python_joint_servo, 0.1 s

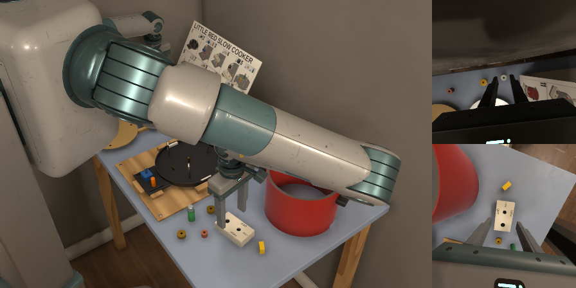R joints 50 53 -101 130 -137 76 5, 333 -244 67, 0 0 -100, -99 16 0, 70. L joints 55 26 -54 42 48 -77 82, 747 414 64, 4 13 -99, 95 -33 0, 33. Torso joints 883. Base. Camera -306 -674 961, 62 46 -64, 58 -81 -2
right.servo_j([0.880, 0.921, -1.762, 2.274, -2.397, 1.329, 0.095])
right.gripper.move(0.070)
left.servo_j([0.961, 0.462, -0.950, 0.737, 0.840, -1.348, 1.432])
left.gripper.move(0.033)
torso.move(0.883)
base.move(0.000, 0.000, 0.000)

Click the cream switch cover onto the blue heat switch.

right.servo_j([0.880, 0.947, -1.767, 2.265, -2.397, 1.303, 0.054])
left.servo_j([0.962, 0.461, -0.950, 0.734, 0.839, -1.347, 1.431])
